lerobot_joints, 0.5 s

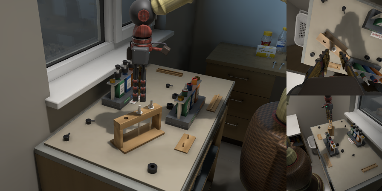R joints -53 18 19 81 0 62 11, 406 502 209, 0 -1 -100, 67 -74 1, 36. Torso joints 167. Base. Camera -242 1075 655, 66 -59 -47, -66 -75 3
{"j1.pos": -53.3, "j2.pos": 18.1, "j3.pos": 18.6, "j4.pos": 81.0, "j5.pos": -0.4, "j6.pos": 62.2, "j7.pos": 11.3, "grip.pos": 28, "t1.pos": 167.4, "forward.pos": 0.0, "left.pos": 0.0, "turn_left.pos": 0.0}

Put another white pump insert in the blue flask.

{"j1.pos": -53.3, "j2.pos": 18.2, "j3.pos": 18.8, "j4.pos": 81.1, "j5.pos": -0.3, "j6.pos": 61.6, "j7.pos": 11.2, "grip.pos": 28, "t1.pos": 167.4, "forward.pos": 0.0, "left.pos": 0.0, "turn_left.pos": 0.0}
